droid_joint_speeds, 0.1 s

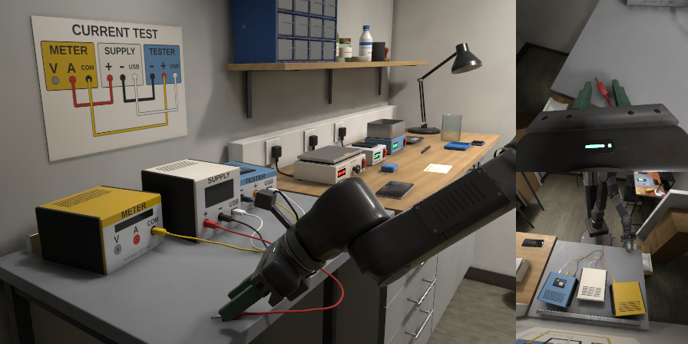R joints -20 22 97 -45 21 57, 645 102 27, 74 0 -67, 0 -100 0, 38. Torso joints 207. Camera 477 668 369, 21 -95 -24, -98 -22 -2

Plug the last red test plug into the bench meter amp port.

[0.01, 0.03, 0.05, -0.17, -0.06, 0.17, 0.66, 0.000]
